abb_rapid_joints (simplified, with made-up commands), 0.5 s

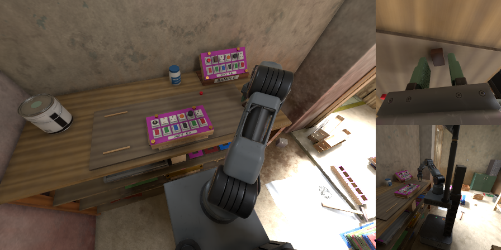R joints 40 50 74 0 56 30, 488 -364 52, 0 0 -100, -95 -33 0, 36. Torso joints 510. Base. Camera 9 145 677, 55 -17 -82, -30 -96 0
MoveAbsJ [40.5,50.0,73.9,0.3,56.2,30.3], v10, fine, tool0;
g_MoveTo 36.2;
Set_torso [510.4];
Set_base [0.0,0.0,0.0];

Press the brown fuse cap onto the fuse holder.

MoveAbsJ [40.4,51.5,74.2,0.2,54.3,30.4], v30, fine, tool0;
